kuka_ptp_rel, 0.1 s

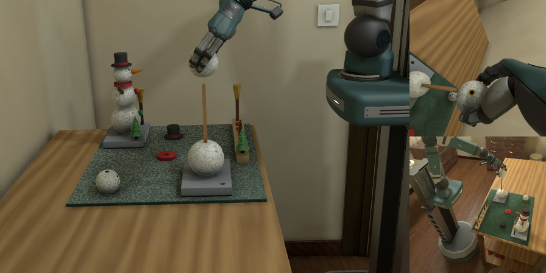R joints -33 -1 122 14 -50, 484 255 294, 50 -23 -84, 33 94 -7, 61, tips 15 8 124, 22 83 125, 4 84 125. Torso joints 651. Base. Camera 467 1360 517, 2 -94 -34, -100 -1 -3

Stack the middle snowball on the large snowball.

PTP_REL {A1 -0.04, A2 0.24, A3 -0.25, A4 0.19, A5 -0.10}
GRIP(45.9)
